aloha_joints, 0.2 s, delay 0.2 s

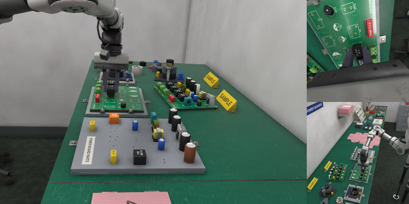R joints 38 104 -99 123 -83 74 -6, 613 155 34, 0 0 -100, -100 0 0, 26. Torso joints 550. Base. Camera 620 -818 342, 14 93 -34, 99 -12 7
[0.658, 1.822, -1.737, 2.153, -1.449, 1.297, -0.108, 0.24, 0.550, 0.000, 0.000, 0.000]

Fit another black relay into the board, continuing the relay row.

[0.651, 1.811, -1.757, 2.152, -1.470, 1.286, -0.102, 0.37, 0.550, 0.000, 0.000, 0.000]
